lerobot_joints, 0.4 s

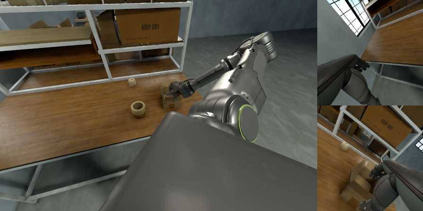R joints -47 92 126 2 -61 119, 344 -709 167, 18 -20 -96, 62 -74 27, 83, tips 18 5 148, 25 106 149, 5 106 149, -15 107 145, -33 107 130. L joints 42 18 102 15 -105 14, 729 265 268, 0 0 -100, -100 0 0, 114, tips 18 13 147, 25 -124 148, 5 -124 149, -15 -125 145, -33 -123 122. Torso joints 814. Camera 95 -73 744, 35 -60 -72, -86 -50 0
{"right_j1.pos": -46.8, "right_j2.pos": 91.6, "right_j3.pos": 125.5, "right_j4.pos": 1.9, "right_j5.pos": -60.7, "right_j6.pos": 119.1, "right_grip.pos": 73, "right_thumb_x.pos": 17.8, "right_thumb_y.pos": 5.3, "right_thumb_z.pos": 147.9, "right_index_x.pos": 24.9, "right_index_y.pos": 106.3, "right_index_z.pos": 149.4, "right_middle_x.pos": 4.5, "right_middle_y.pos": 106.3, "right_middle_z.pos": 149.2, "right_ring_x.pos": -15.0, "right_ring_y.pos": 107.3, "right_ring_z.pos": 145.1, "right_little_x.pos": -32.7, "right_little_y.pos": 106.5, "right_little_z.pos": 129.5, "left_j1.pos": 41.7, "left_j2.pos": 17.7, "left_j3.pos": 102.0, "left_j4.pos": 14.6, "left_j5.pos": -104.9, "left_j6.pos": 14.3, "left_grip.pos": 100, "left_thumb_x.pos": 17.9, "left_thumb_y.pos": 12.6, "left_thumb_z.pos": 147.0, "left_index_x.pos": 25.1, "left_index_y.pos": -124.1, "left_index_z.pos": 148.4, "left_middle_x.pos": 4.8, "left_middle_y.pos": -124.5, "left_middle_z.pos": 149.1, "left_ring_x.pos": -14.9, "left_ring_y.pos": -125.3, "left_ring_z.pos": 144.6, "left_little_x.pos": -33.4, "left_little_y.pos": -122.9, "left_little_z.pos": 122.4, "t1.pos": 813.6}

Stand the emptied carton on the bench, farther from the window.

{"right_j1.pos": -47.3, "right_j2.pos": 103.2, "right_j3.pos": 129.9, "right_j4.pos": 7.0, "right_j5.pos": -64.4, "right_j6.pos": 127.7, "right_grip.pos": 73, "right_thumb_x.pos": 17.9, "right_thumb_y.pos": 5.0, "right_thumb_z.pos": 147.9, "right_index_x.pos": 24.8, "right_index_y.pos": 106.9, "right_index_z.pos": 149.3, "right_middle_x.pos": 4.6, "right_middle_y.pos": 106.3, "right_middle_z.pos": 149.1, "right_ring_x.pos": -15.0, "right_ring_y.pos": 107.6, "right_ring_z.pos": 145.1, "right_little_x.pos": -32.8, "right_little_y.pos": 108.9, "right_little_z.pos": 128.6, "left_j1.pos": 41.7, "left_j2.pos": 17.7, "left_j3.pos": 102.2, "left_j4.pos": 14.6, "left_j5.pos": -105.1, "left_j6.pos": 14.4, "left_grip.pos": 100, "left_thumb_x.pos": 17.9, "left_thumb_y.pos": 12.6, "left_thumb_z.pos": 147.0, "left_index_x.pos": 25.1, "left_index_y.pos": -124.1, "left_index_z.pos": 148.4, "left_middle_x.pos": 4.8, "left_middle_y.pos": -124.5, "left_middle_z.pos": 149.1, "left_ring_x.pos": -14.9, "left_ring_y.pos": -125.3, "left_ring_z.pos": 144.6, "left_little_x.pos": -33.4, "left_little_y.pos": -122.9, "left_little_z.pos": 122.4, "t1.pos": 813.4}
